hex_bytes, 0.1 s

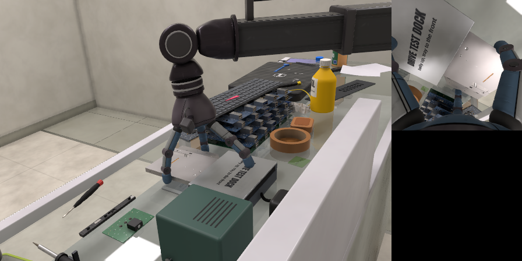R -9 356 637, 12 99 -9, -81 15 57, 142, tips 0 -106 130, 71 40 145, -67 44 145. Camera 400, -3 40 92, 100 7 0

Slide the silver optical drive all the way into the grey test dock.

7FE7BF80A800800800000800800800800800800800800800
